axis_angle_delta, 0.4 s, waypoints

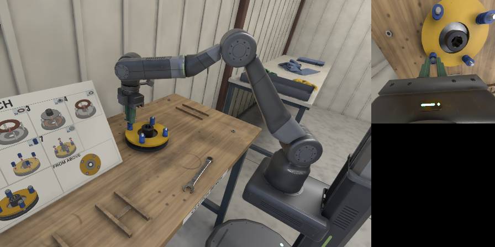R 655 281 89, 0 0 -100, -99 12 0, 16. Base. Camera 71 816 536, 45 -75 -49, -81 -57 13

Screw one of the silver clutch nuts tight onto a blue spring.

position: -0.1 0.0 0.0; rotation: 0.00 0.01 -1.00 51.0; gripper: 0.0
base: 0.0 0.0 0.0
